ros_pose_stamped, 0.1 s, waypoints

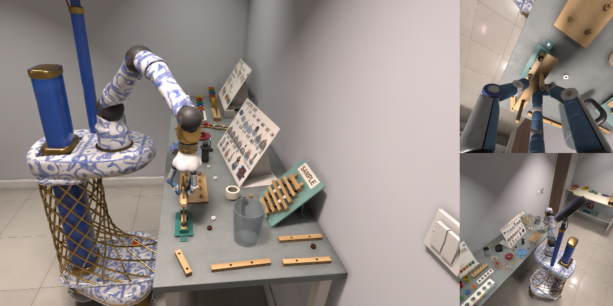R 376 -436 140, -5 -1 -100, 100 2 -5, 12, tips 0 -22 147, 5 7 144, -8 7 143. Base. Camera 384 -1266 701, 14 88 -45, 99 -13 5
pose: {position: {x: 0.3760, y: -0.4362, z: 0.1399}, orientation: {x: -0.701, y: -0.713, z: 0.021, w: 0.015}}
gripper: {position: 0.0117}
thumb: {thumb_x: 0.0000, thumb_y: -0.0223, thumb_z: 0.1466}
index: {index_x: 0.0050, index_y: 0.0069, index_z: 0.1437}
middle: {middle_x: -0.0082, middle_y: 0.0070, middle_z: 0.1431}
base: {forward: 0.0000, left: 0.0000, turn_left: 0.000}

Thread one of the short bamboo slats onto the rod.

pose: {position: {x: 0.3760, y: -0.4362, z: 0.1059}, orientation: {x: -0.701, y: -0.713, z: 0.022, w: 0.013}}
gripper: {position: 0.0007}
thumb: {thumb_x: 0.0000, thumb_y: -0.0128, thumb_z: 0.1427}
index: {index_x: 0.0011, index_y: 0.0012, index_z: 0.1403}
middle: {middle_x: -0.0051, middle_y: 0.0033, middle_z: 0.1412}
base: {forward: 0.0002, left: -0.0003, turn_left: 0.000}
